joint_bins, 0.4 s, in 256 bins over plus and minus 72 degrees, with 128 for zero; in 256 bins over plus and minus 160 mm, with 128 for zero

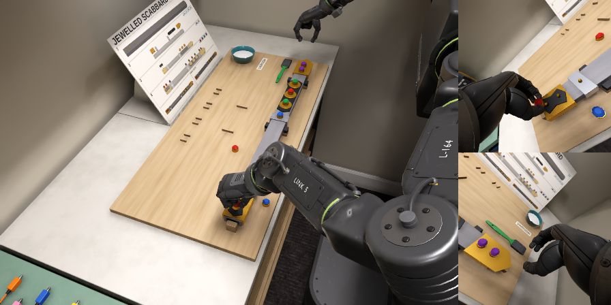R joints 85 92 -108 122 49 -42 48, 431 -385 125, 0 -1 -100, 100 1 0, 28, tips 12 19 104, 20 59 105, 6 60 105, -9 34 55, -18 33 50. L joints 81 84 -112 129 28 -47 73, 419 314 91, 2 -1 -100, -100 -1 -2, 11, tips 13 -27 104, 20 -50 106, 5 -51 105, -8 -35 47, -18 -35 43. Torso joints 734. Base. Camera 237 763 744, 28 -64 -71, -93 -37 -3

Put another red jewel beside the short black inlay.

128 128 128 128 128 128 128 90 128 128 128 128 128 128 128 128 128 128 128 128 128 128 128 123 123 127 127 115 124 137 0 128 128 128 128 128 128 128 128 128 128 128 128 128 128 128 128 128 128 128
